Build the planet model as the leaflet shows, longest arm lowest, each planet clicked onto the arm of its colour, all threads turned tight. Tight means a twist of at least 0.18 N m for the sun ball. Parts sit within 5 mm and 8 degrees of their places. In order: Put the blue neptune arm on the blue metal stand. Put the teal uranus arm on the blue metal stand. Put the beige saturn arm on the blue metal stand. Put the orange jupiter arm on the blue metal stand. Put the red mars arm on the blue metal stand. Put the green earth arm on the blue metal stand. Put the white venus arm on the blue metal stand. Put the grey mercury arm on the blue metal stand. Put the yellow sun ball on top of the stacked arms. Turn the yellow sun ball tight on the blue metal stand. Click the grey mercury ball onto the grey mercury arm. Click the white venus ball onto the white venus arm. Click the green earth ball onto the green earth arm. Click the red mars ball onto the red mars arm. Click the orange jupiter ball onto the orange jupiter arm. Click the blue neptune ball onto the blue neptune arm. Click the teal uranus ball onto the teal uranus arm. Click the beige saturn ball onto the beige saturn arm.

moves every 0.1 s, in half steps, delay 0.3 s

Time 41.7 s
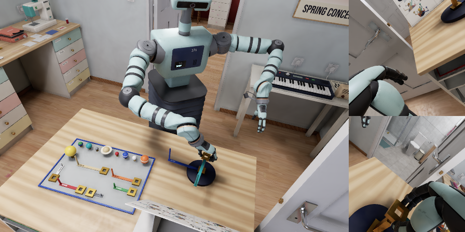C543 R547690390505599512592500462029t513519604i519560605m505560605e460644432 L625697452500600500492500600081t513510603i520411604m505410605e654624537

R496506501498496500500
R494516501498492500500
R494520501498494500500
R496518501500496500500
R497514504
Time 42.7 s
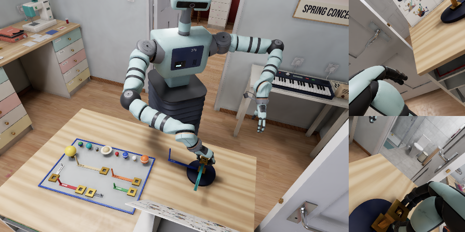C543 R546697390504599511594500467029t513519604i519560605m505560605e462648433 L625697452500600500492500600081t513510603i520411604m505410605e654624537

hold
hold
R498510502
R498524502
R498532502
R498534502
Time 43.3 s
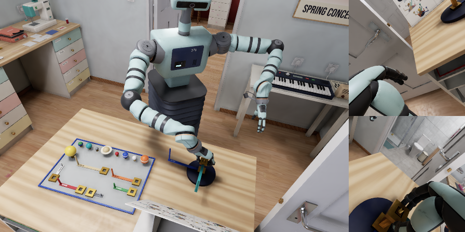C543 R546699390504599511594500466029t512519604i519560605m505560605e462649433 L625697452500600500492500600081t513510603i520411604m505410605e654624537

R498534502
R498534502
R498530502
R498524502
R498514502
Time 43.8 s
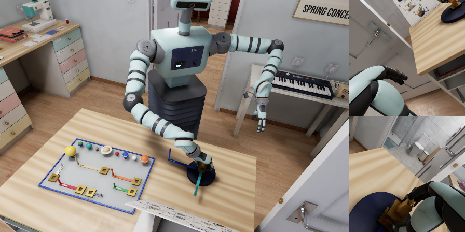C543 R546708389504599511594500467029t512519604i520560605m505560605e464654434 L625697452500600500492500600081t513510603i520411604m505410605e654624537

hold
hold
Rt501513497i500493499m500493498
Rt500505499i500498499m500498499
Rt500499500i500501500m500501500
Rt500499500m500501500
